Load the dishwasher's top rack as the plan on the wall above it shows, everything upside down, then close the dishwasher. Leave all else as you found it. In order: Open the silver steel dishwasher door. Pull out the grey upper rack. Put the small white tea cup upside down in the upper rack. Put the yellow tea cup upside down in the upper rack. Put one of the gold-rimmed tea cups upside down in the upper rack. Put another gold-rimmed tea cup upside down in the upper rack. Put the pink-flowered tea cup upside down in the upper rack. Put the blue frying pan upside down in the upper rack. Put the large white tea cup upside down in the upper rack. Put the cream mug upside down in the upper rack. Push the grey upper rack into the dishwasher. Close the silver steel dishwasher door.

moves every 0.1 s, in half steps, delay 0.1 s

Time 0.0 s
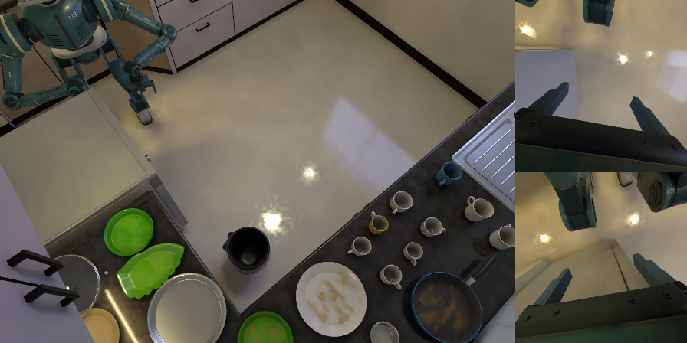C565 R264890524500600500589500546110e191840507 L340872538499600500588501547110e376825605

hold
E499492
E496472
E492442
E488409
E485380
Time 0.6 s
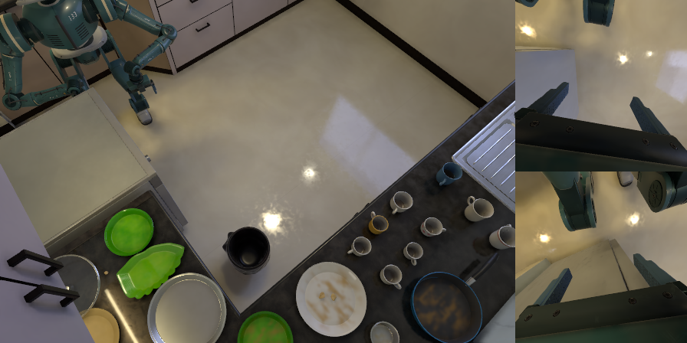C565 R264890524500600500589500546110e191840507 L340872538499600500588501547110e376825605

E482358
E480347
E480345
E481354
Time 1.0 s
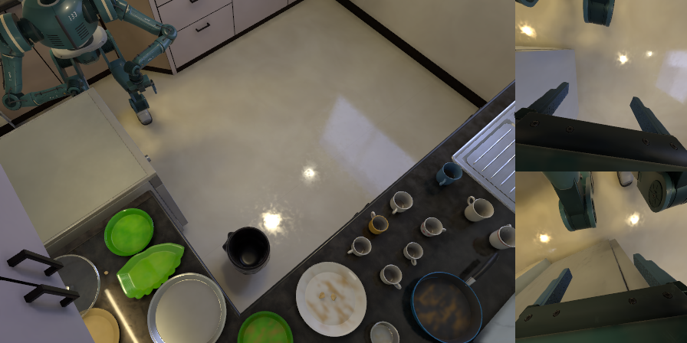C565 R264890524500600500589500546110e191840507 L340872538499600500588501547110e376825605

E484372
E487400
E492435
hold
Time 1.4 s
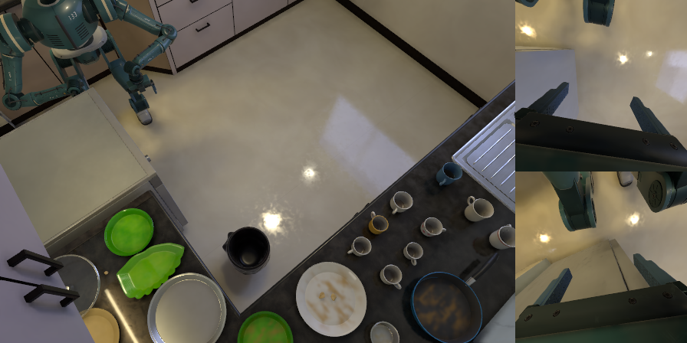C565 R264890524500600500589500546110e191840507 L340872538499600500588501547110e376825605

hold
hold
hold
hold
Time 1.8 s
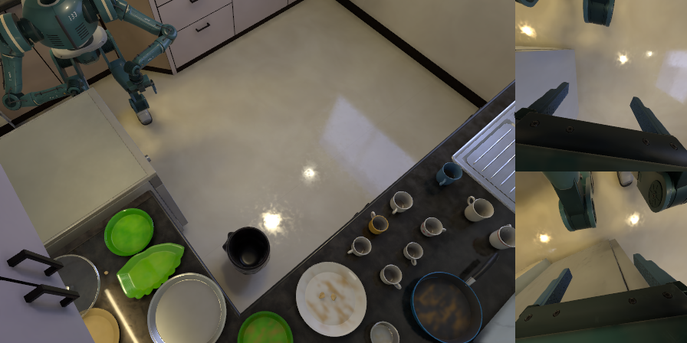C565 R264890524500600500589500546110e191840507 L340872538499600500588501547110e376825605

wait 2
E507503
E528513
E558528
E591544
E620558
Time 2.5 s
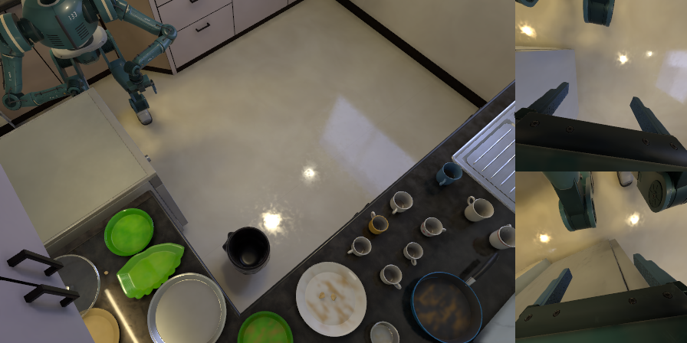C565 R264890524500600500589500546110e191840507 L340872538499600500588501547110e376825605

E641568
E654574
E657575
E650572
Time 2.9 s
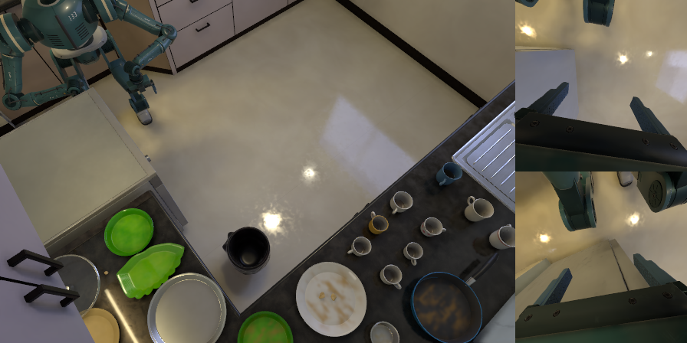C565 R264890524500600500589500546110e191840507 L340872538499600500588501547110e376825605

E632564
E606551
E572535
hold
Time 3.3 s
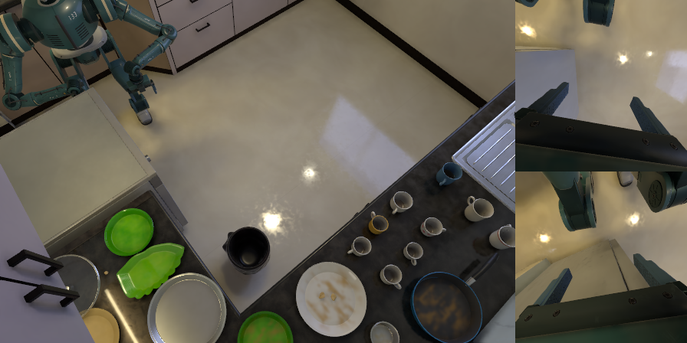C565 R264890524500600500589500546110e191840507 L340872538499600500588501547110e376825605

hold
hold
hold
hold
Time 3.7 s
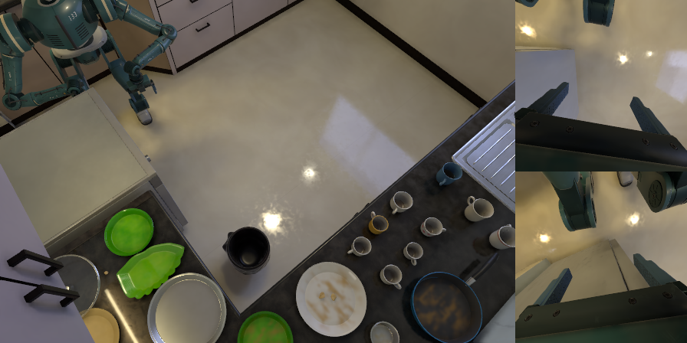C565 R264890524500600500589500546110e191840507 L340872538499600500588501547110e376825605

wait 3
B500501499
B500503499
B500506498
B500508498
B500509497
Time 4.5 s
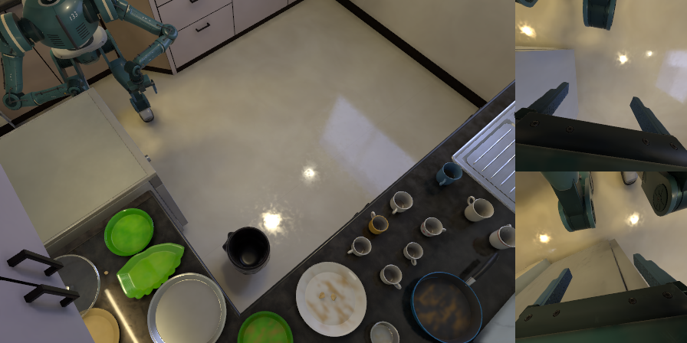C565 R265890524500600500589500546110e192840508 L341872539499600500588501547110e377825605

B500511496
B501513495
B501514495
B501516494
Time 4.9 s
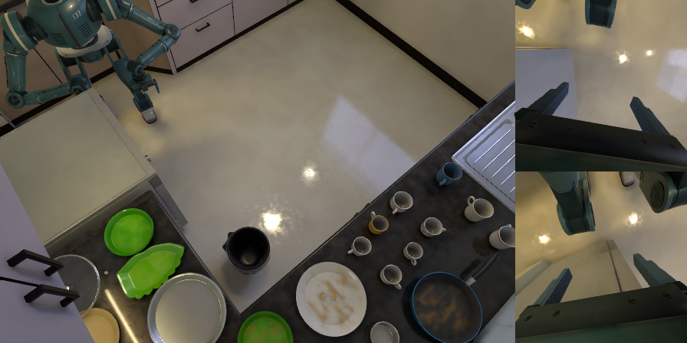C565 R269890527500600500589500545110e196840511 L345872540499600500589501546110e382825606

B500518494
B500520493
B500521492
B501523492
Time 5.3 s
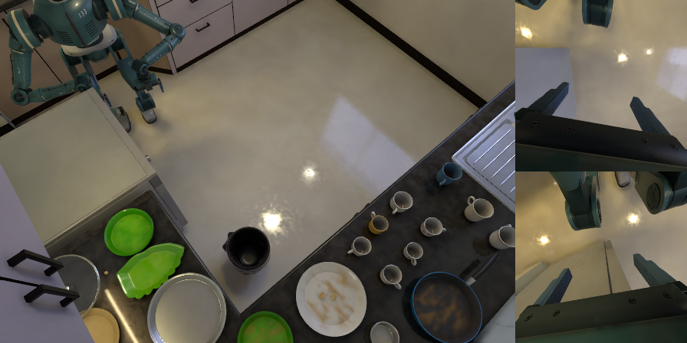C565 R274890529500600500590500543110e200840515 L350872541499600500590501544110e388825607

B501524492
B501526491
B501527490
B501529489
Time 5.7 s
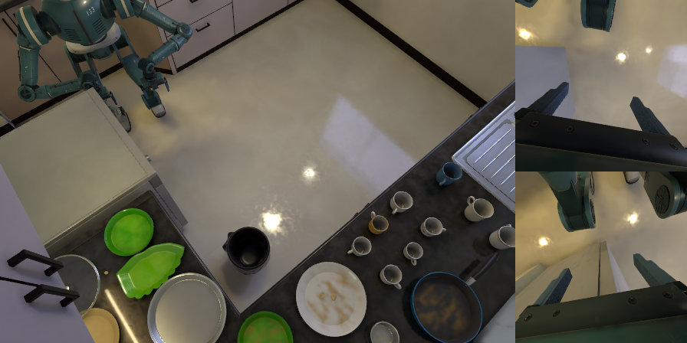C565 R281890533500600500591500541110e207840521 L358872543499600500591501542110e397825608

B501530489
B501531489
B501533488
B501534488
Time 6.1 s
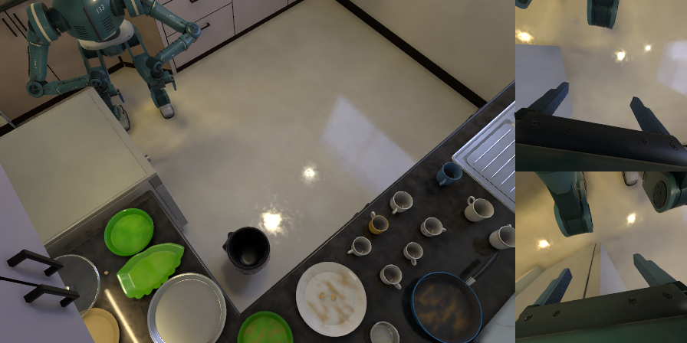C565 R290890538500600500592500538110e216840528 L367872546499600500592501539110e409825609

B501535488
B501536487
B502537487
B502537486
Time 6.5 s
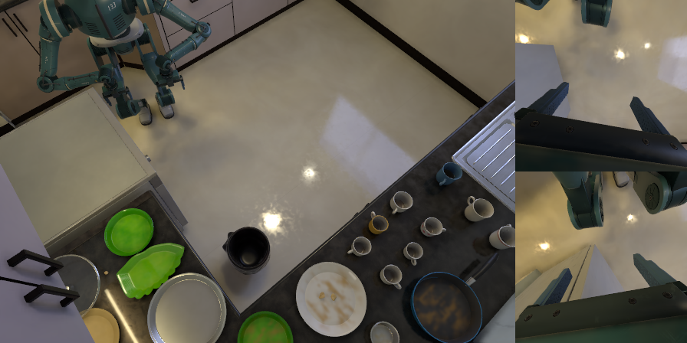C565 R302890543500600500594500535110e227840536 L379872548499600500593501536110e423825609

B501538486
B501539486
B501540486
B502541486
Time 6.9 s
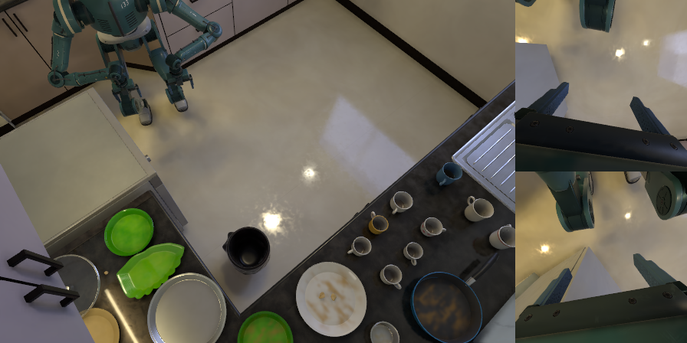C565 R314890548500600500595500531110e240840544 L391871550499600500595501532110e438825609

B502541485
B502541485
B501541485
B501542485
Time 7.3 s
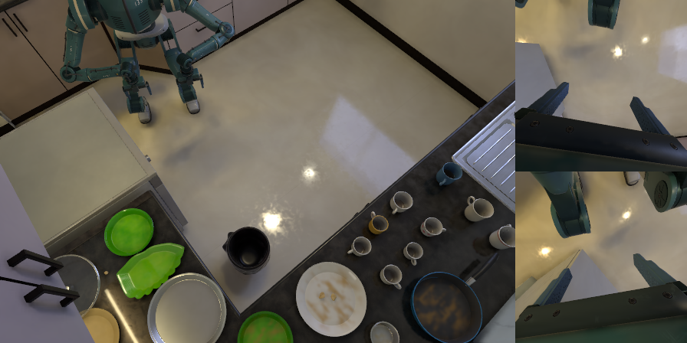C565 R328890553500600500596500526110e253840552 L405872551499600500596501527110e454825609

B501542485
B502542485
B502542485
B502542485
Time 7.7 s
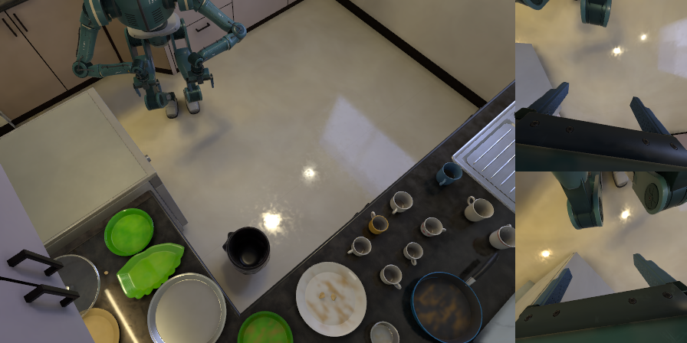C565 R342890558500600500598500522110e267840560 L419872552499600500597501523110e470825608

B501542485
B501541485
B501541485
B502540486
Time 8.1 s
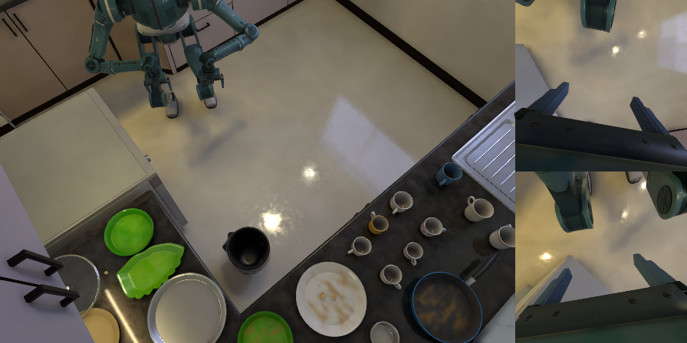C565 R356890562500600500598500518110e282840567 L433872553499600500598501519110e487825606

B502539486
B502539486
B501539486
B501538487
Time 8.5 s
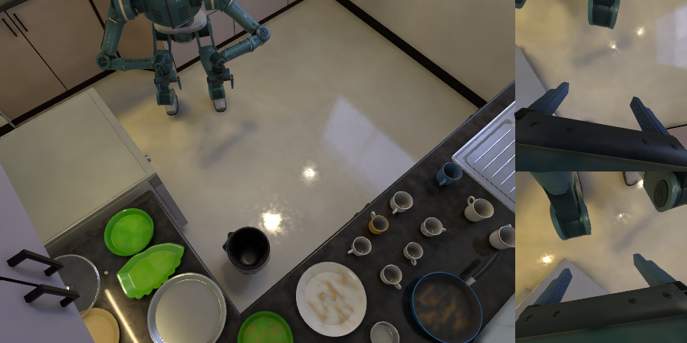C565 R370890564500600500599500514110e296840573 L446872552499600500599501515110e502825603

B501537487
B501536487
B501535487
B501534488
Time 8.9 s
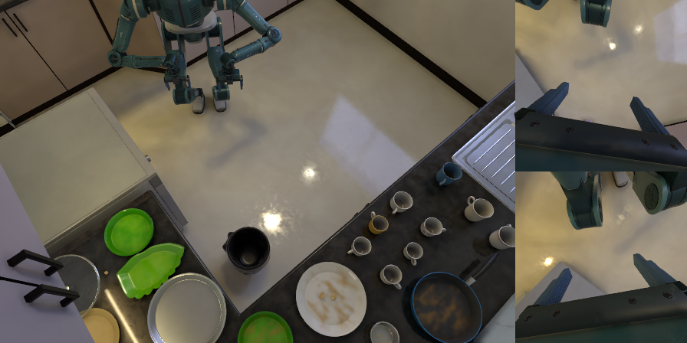C565 R383890567500600500600500510110e309840579 L459872552499600500599501511110e517825600

B501533488
B501531489
B501530489
B501529490
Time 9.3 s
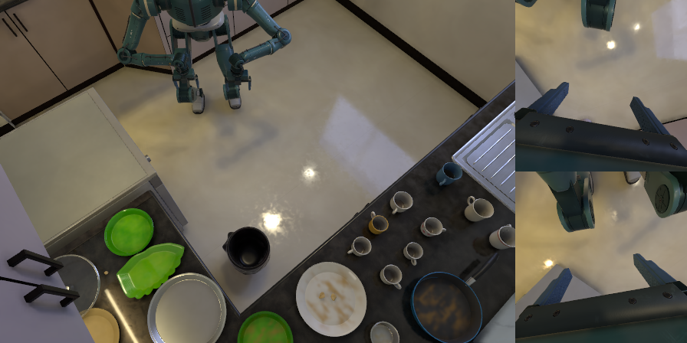C565 R395890568500600500600500506110e321840583 L470872551499600500600501507110e530825597

B501527490
B501526491
B501525491
B501523492
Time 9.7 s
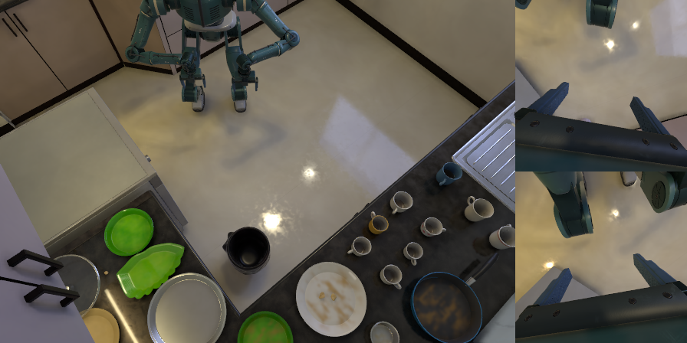C565 R404890569500600500600500503110e332840586 L479872550499600500600501504110e540825594

B501521492
B501519493
B500518494
B500517494
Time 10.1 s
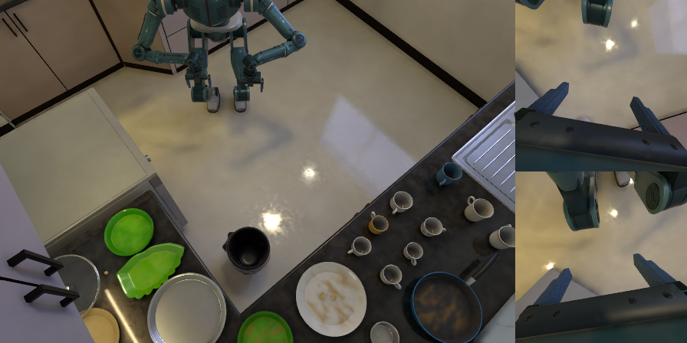C565 R413890570500600500600500501110e341840588 L487872548499600500600501502110e550825591

B500515494
B501513495
B501511497
B500509497
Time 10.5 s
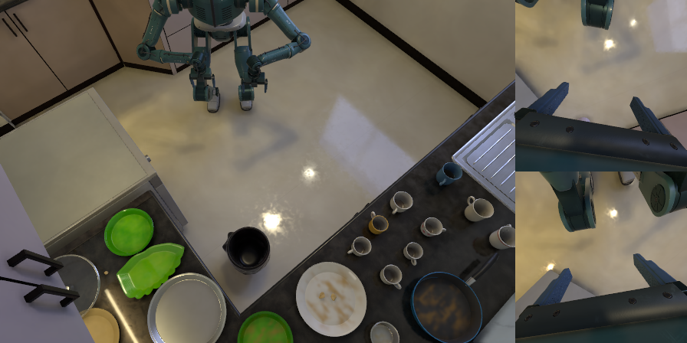C565 R417890570500600500600500499110e345840590 L491872547499600500600501500110e554825589

B500507497
B500505498
hold
B500501500
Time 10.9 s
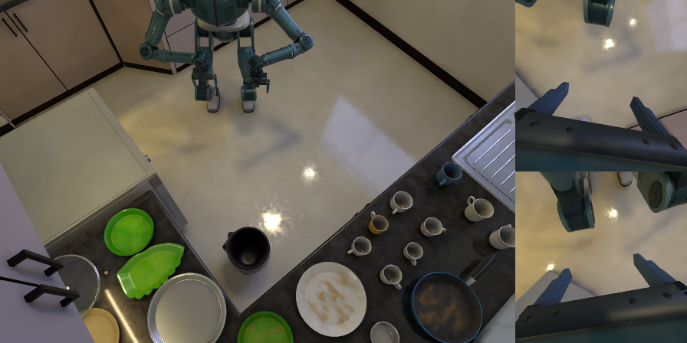C565 R420890570500600500600500498110e348840590 L494872547499600500600501500110e557825589

hold
hold
R496498488495502494500
R492496475489506483500
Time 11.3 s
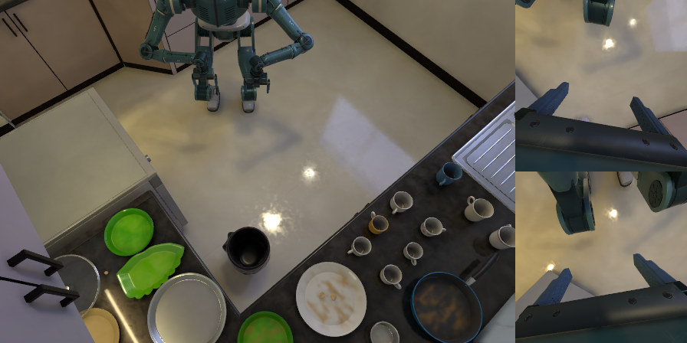C565 R420890570500600499600500498110e347840591 L494872547499600500600501500110e557825589

R485492458481512472500
R481486442473516460500
R475482430467518454500
R473480426465518450500
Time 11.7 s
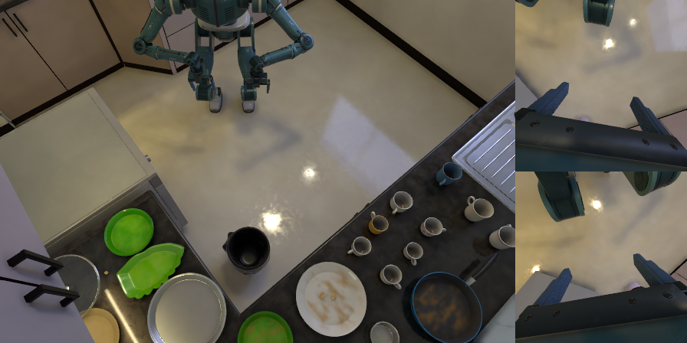C565 R418888562518597486598480492110e338835597 L494872547499600500600501500110e557825589

R472478424465518450500
R471476423465518450500
R468474422465520450500
R467472423463520450500
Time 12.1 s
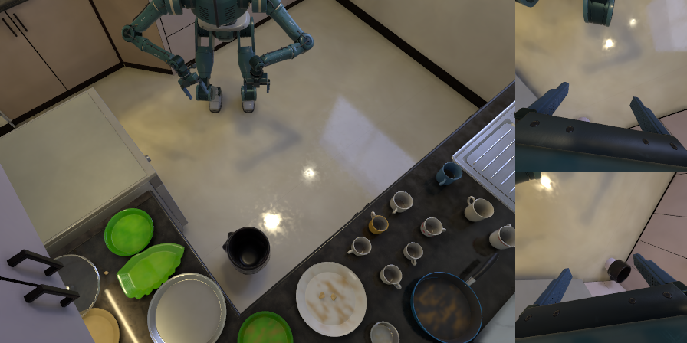C565 R411883544549575456581442490110e324825612 L494872547499600500600501500110e557825589

R466472425463520450500
R464472426465518450500
R461472425465518450500
R460468426464520451500
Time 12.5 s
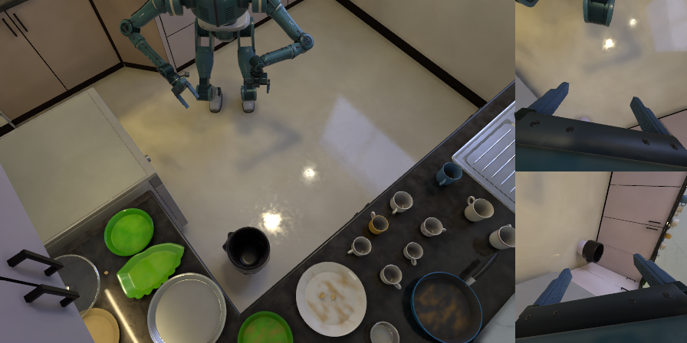C565 R404878530562545436557418498110e323825617 L494872547499600500600501500110e557825589

R453466432464524456500
R445464436463530463500
R431462441462538470500e559568530
R421462447463544476500
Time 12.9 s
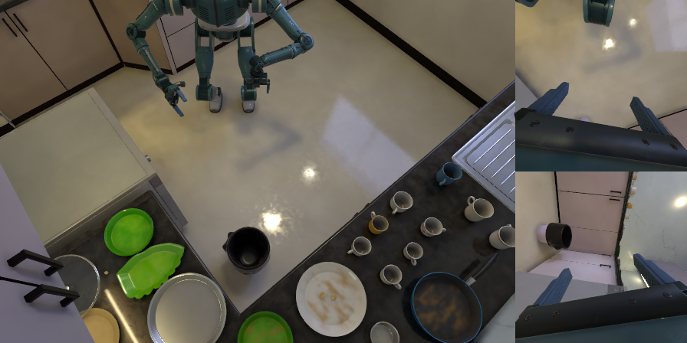C565 R394871516558505419530406515110e330834619 L494872547499600500600501500110e557825589

R413460450463548481500
R410458452463550481500
R411460454463550481500
R410460457463550481500
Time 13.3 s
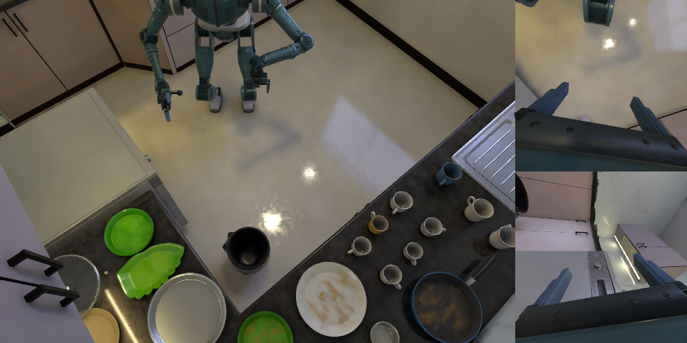C565 R374861504523471407523409534110e347850621 L494872547499600500600501500110e557825589

R410458457463550481500
R411458458463550481500
R417462462466548482500
R423466465468542483500
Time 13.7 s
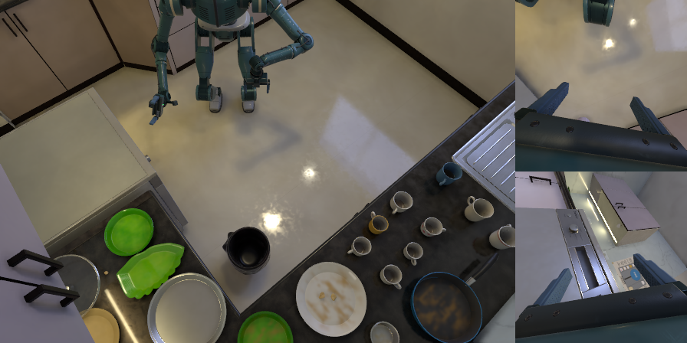C565 R357854497490448415526416548110e359854612 L494872547499600500600501500110e557825589

R441472474476532488500
R462480484484522490500
R482490491493512495500
hold
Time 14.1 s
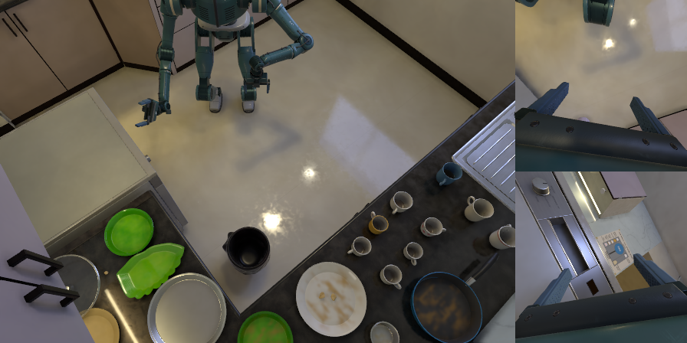C565 R344849492465436431531423556110e368853597 L494872547499600500600501500110e557825589

hold
R500500500
R499500498
R494494492
R487486484
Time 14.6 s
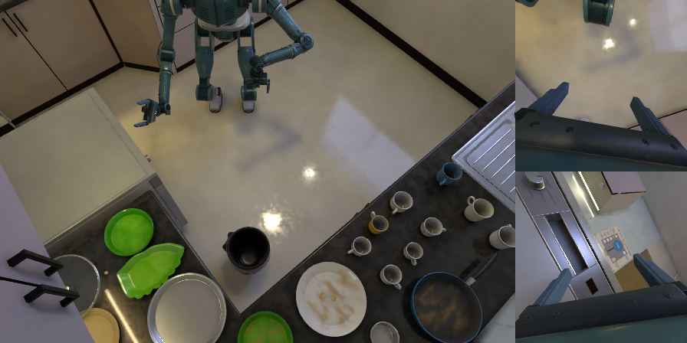C565 R344848491464436432531423556110e368852595 L494872547499600500600501500110e557825589

R476474472500502500500
R470464459
R467460454500502500500
R468460456
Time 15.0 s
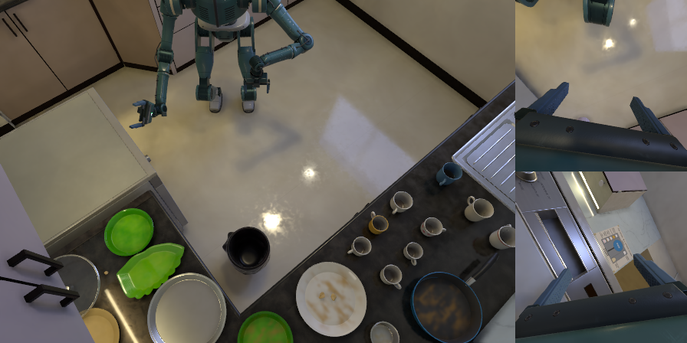C565 R339842484463436433532423556110e367848588 L494872547499600500600501500110e557825589

R473464460
R478468466
R483472471
R484474474
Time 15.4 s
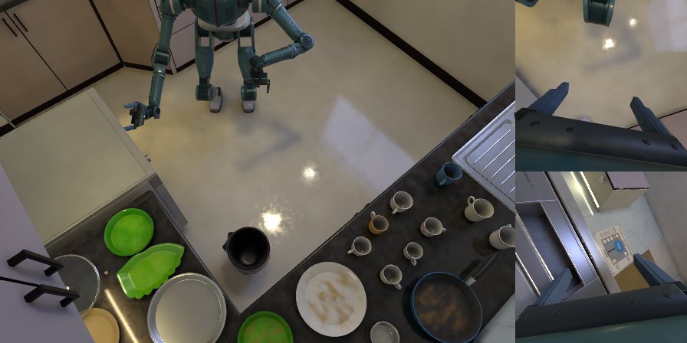C565 R333835476463436433532423556110e365842581 L494872547499600500600501500110e557825589

R492478480
R498484488498500501500
R509490500
R519494510497500504500
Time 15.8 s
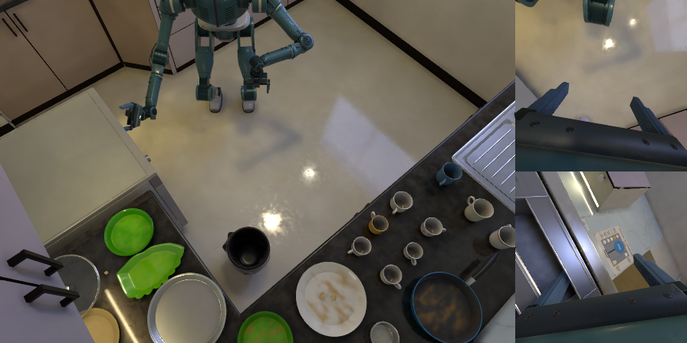C565 R331831473463435433532424556110e365840578 L494872547499600500600501500110e557825589

R532496522496500505500
R545498531492500506500
R563500544490498507500
R581500557489494510500
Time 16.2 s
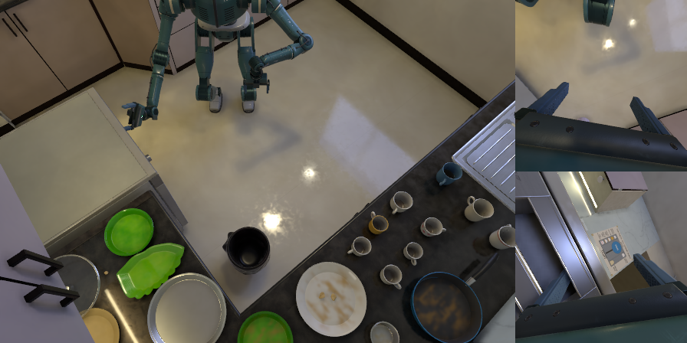C565 R334833475463433435536425556110e366842580 L494872547499600500600501499110e557825588

R587502563489494510500
R581504557489496510500
R576506555488496511500
R573510554486496512500
